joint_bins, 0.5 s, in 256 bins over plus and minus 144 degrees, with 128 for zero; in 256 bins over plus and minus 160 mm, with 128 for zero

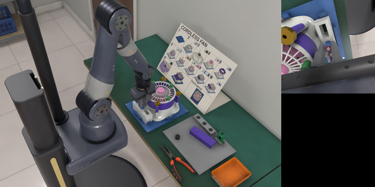R joints -6 24 127 0 28 -84, 316 26 79, 0 0 -100, -100 1 0, 17. Torso joints 468. Base. Camera -215 -755 1128, 38 58 -72, 84 -55 1

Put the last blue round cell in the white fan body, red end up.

128 129 128 128 126 128 73 128 128 128 128
